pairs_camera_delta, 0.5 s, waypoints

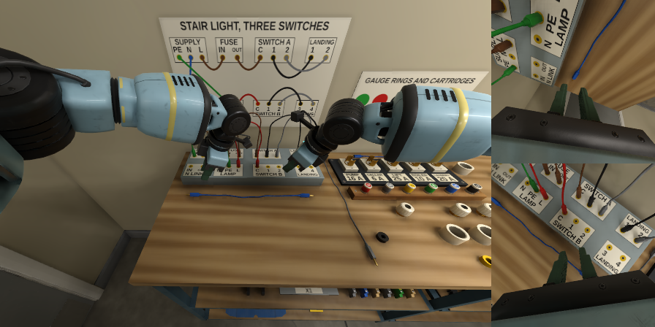R 136 5 516, -30 43 85, 64 -58 51, 23. L -122 27 510, -44 65 62, 16 73 -66, 23. Base. Head 0 42. Camera 469, 0 -74 -67

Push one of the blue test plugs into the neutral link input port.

R: position x=+45 y=+13 z=-7 rotation rx=-6.2 ry=-7.8 rz=-19.6 | L: position x=-2 y=+12 z=+6 rotation rx=-6.4 ry=-6.3 rz=+16.8 | base forward=+0 left=+0 turn_left=+0.0 | head pan=-0.1 tilt=+0.0
